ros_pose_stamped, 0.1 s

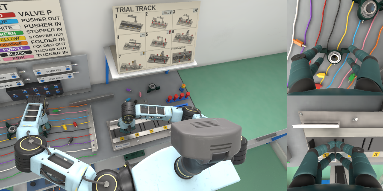R 384 62 56, 0 -3 -100, 1 -100 3, 0, tips 19 -6 130, 19 7 130, -19 7 131, -19 -6 130. L 506 496 55, -8 19 -98, 93 37 0, 64, tips 19 40 131, 19 -40 131, -19 -40 131, -19 40 131. Base. Camera -3 254 1107, 46 -29 -84, -30 -94 15
right_pose: {position: {x: 0.3840, y: 0.0616, z: 0.0562}, orientation: {x: 1.000, y: 0.006, z: -0.002, w: 0.014}}
right_gripper: {position: 0.0000}
right_thumb: {thumb_x: 0.0186, thumb_y: -0.0059, thumb_z: 0.1296}
right_index: {index_x: 0.0186, index_y: 0.0072, index_z: 0.1304}
right_middle: {middle_x: -0.0186, middle_y: 0.0069, middle_z: 0.1305}
right_ring: {ring_x: -0.0186, ring_y: -0.0063, ring_z: 0.1303}
left_pose: {position: {x: 0.5062, y: 0.4960, z: 0.0547}, orientation: {x: -0.557, y: -0.824, z: -0.058, w: 0.086}}
left_gripper: {position: 0.0635}
left_thumb: {thumb_x: 0.0186, thumb_y: 0.0400, thumb_z: 0.1312}
left_index: {index_x: 0.0186, index_y: -0.0398, index_z: 0.1313}
left_middle: {middle_x: -0.0186, middle_y: -0.0398, middle_z: 0.1313}
left_ring: {ring_x: -0.0186, ring_y: 0.0398, ring_z: 0.1308}
base: {forward: 0.0000, left: 0.0000, turn_left: 0.000}

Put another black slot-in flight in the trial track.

right_pose: {position: {x: 0.3841, y: 0.0616, z: 0.0488}, orientation: {x: 1.000, y: 0.006, z: -0.002, w: 0.013}}
right_thumb: {thumb_x: 0.0186, thumb_y: 0.0171, thumb_z: 0.1146}
right_index: {index_x: 0.0186, index_y: -0.0298, index_z: 0.1012}
right_middle: {middle_x: -0.0186, middle_y: -0.0305, middle_z: 0.0999}
right_ring: {ring_x: -0.0186, ring_y: 0.0299, ring_z: 0.1009}
left_pose: {position: {x: 0.5058, y: 0.4956, z: 0.0552}, orientation: {x: -0.557, y: -0.824, z: -0.058, w: 0.086}}
left_gripper: {position: 0.0638}
left_thumb: {thumb_x: 0.0186, thumb_y: 0.0399, thumb_z: 0.1308}
left_index: {index_x: 0.0186, index_y: -0.0401, index_z: 0.1309}
left_middle: {middle_x: -0.0186, middle_y: -0.0401, middle_z: 0.1309}
left_ring: {ring_x: -0.0186, ring_y: 0.0404, ring_z: 0.1306}
base: {forward: -0.0001, left: 0.0001, turn_left: 0.000}
